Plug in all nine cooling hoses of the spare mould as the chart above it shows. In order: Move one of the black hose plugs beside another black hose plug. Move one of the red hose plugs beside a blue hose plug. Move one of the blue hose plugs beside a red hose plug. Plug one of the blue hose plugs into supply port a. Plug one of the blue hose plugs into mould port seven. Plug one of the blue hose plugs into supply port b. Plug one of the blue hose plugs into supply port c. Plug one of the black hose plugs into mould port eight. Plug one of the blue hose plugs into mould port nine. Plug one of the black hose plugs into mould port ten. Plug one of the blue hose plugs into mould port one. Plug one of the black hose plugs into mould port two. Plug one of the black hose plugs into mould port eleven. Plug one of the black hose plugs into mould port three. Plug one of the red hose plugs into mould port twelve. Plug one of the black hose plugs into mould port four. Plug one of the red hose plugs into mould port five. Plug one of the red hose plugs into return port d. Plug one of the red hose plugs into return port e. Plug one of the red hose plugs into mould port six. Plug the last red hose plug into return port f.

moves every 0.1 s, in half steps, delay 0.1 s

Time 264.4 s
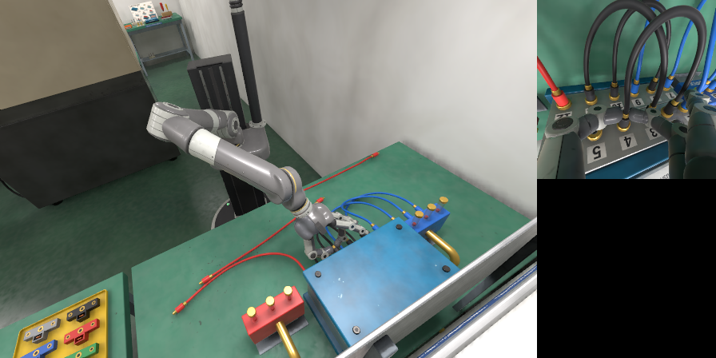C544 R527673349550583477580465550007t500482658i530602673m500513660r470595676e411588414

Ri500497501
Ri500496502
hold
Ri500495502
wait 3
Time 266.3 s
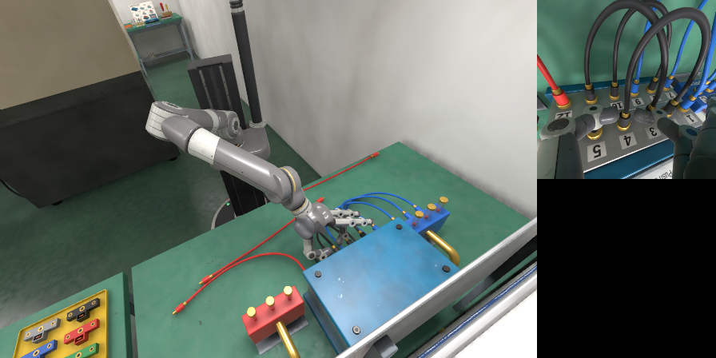C544 R526672349551583477579466551022t500476658i530625657m500522660r470625657e410587414

R476456529499488503500
R480464544497476505500e464496513
R489476552495466506500e468508504
R497486558496458508500e476514497
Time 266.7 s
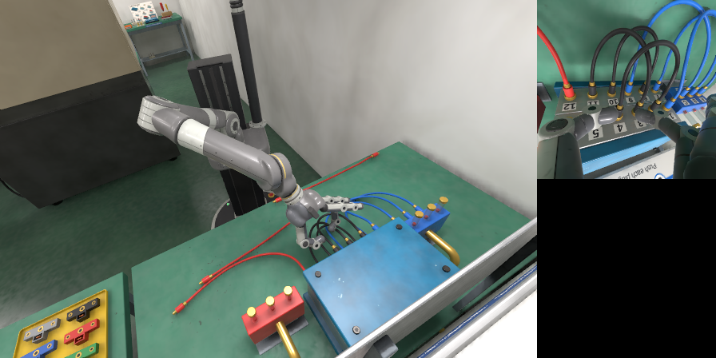C544 R522664357552583481573469561025t500475658i530625657m500523660r470625657e403584418

R503494564496454508500e483518493
R505496568494452506500
R505496568494452506500
R505498568494450506500
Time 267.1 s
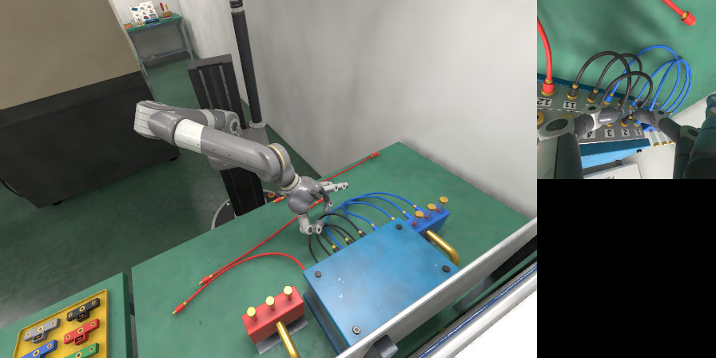C544 R522662371552586495548476584025t500475658i530625657m500523660r470625657e399587418

R505500568491450505500
R505500568490452503500
R503504568492450502500
R504508566492450502500
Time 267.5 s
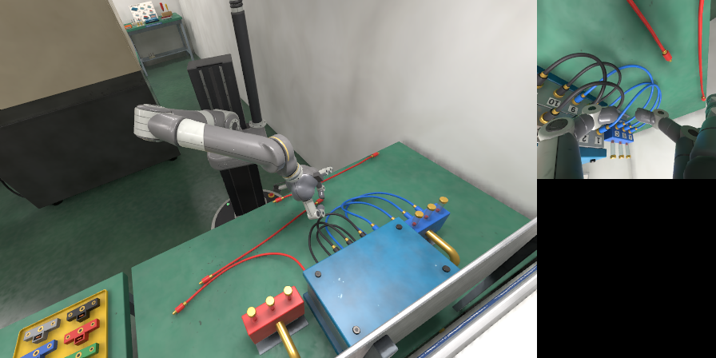C544 R522662387548587507514484598025t500475658i530625657m500523660r470625657e398589417

R505516568492452501500e501522485
R505522568491452499500e503526482
R504532566491452499500e507526483
R504540566491452499500
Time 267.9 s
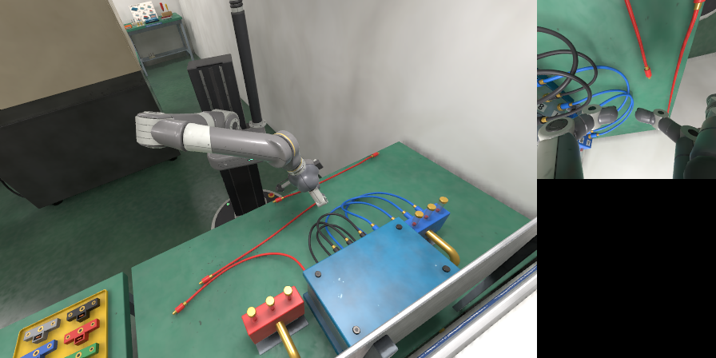C544 R523666402543588518477492597025t500475658i530625657m500523660r470625657e398593414

R503550564491454499500
R502556560492458496500
R502562546495468497500
R501564529497478499500
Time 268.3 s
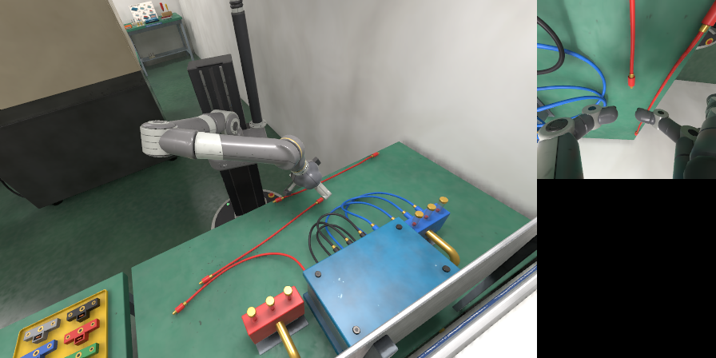C544 R524678416538589526445499584025t500475658i530625657m500523660r470625657e400599410

R500556515499488498500
R499542504
R498524501
R500510500
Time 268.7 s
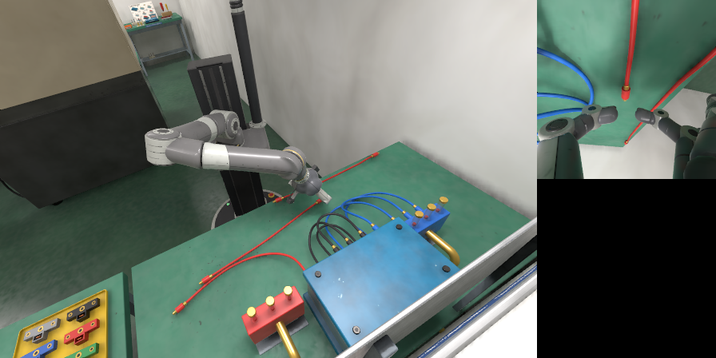C544 R524689419536589528439500579025t500475658i530625657m500523660r470625657e402605407

R500504500
R500502500
hold
hold
R497520499e500514494
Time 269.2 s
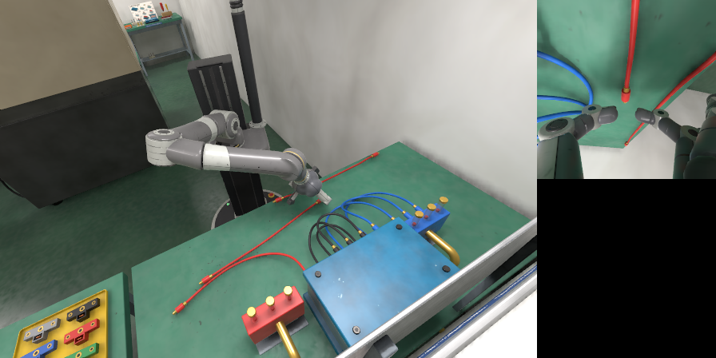C544 R524690419536589528439500579025t500475658i530625657m500523660r470625657e403605407

R497540499e503520491
R497544499e501522491
R497538499e504518492
R499532498e505512494
